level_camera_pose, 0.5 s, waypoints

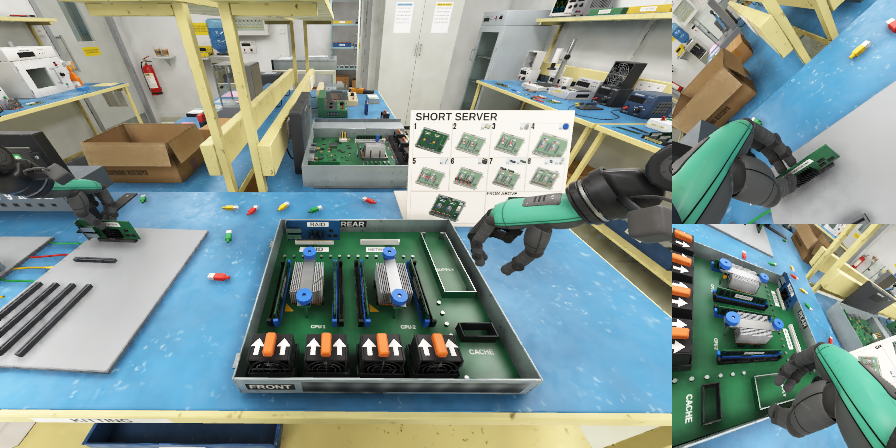R 262 304 289, 0 100 -1, -77 1 64, 22, tips 15 28 125, 24 66 125, 6 66 126, -10 40 66, -21 39 59. L -547 361 473, -2 100 0, -6 -1 -100, 6, tips 15 -36 124, 24 -57 125, 6 -56 126, -10 -40 66, -22 -39 59. Base. Camera 432, 0 61 79, 100 0 0
R565576322500600499423501564022t500500500i500500500m500500500r500500500l500500500 L363590368498600500494499400006t500500500i500500500m500500500r500500500l500500500 B500500500

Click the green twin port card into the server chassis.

R565576322500600499423501564023r500500499l499500500 L363582368498600500495499400000t501487496i498508498m500510497r500500499l500500499
